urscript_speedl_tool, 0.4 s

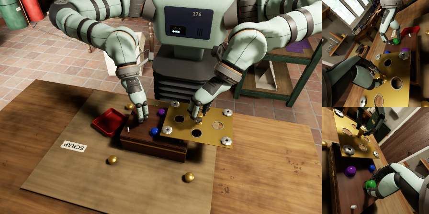R -65 446 421, 0 100 0, 31 0 -95, 17, tips 12 23 104, 20 53 105, 5 53 105. L 97 406 379, -1 100 1, 80 0 60, 12, tips 13 -28 104, 19 -54 105, 3 -51 103. Base. Camera 558, -1 70 71, 100 2 0

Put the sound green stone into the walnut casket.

speedl(in_tool([0.000, -0.001, 0.009, -0.02, -0.01, 0.00]), a=5) # right
rq_move(247) # right
set_thumb([0.000, 0.000, 0.000]) # right
set_index([0.000, 0.000, 0.000]) # right
set_middle([0.000, 0.000, 0.000]) # right
speedl(in_tool([0.000, 0.000, 0.000, 0.00, 0.00, 0.00]), a=5) # left
rq_move(255) # left
set_thumb([0.000, 0.000, 0.000]) # left
set_index([0.000, 0.000, 0.000]) # left
set_middle([0.000, 0.000, 0.000]) # left
set_base([0.000, 0.000, 0.000])
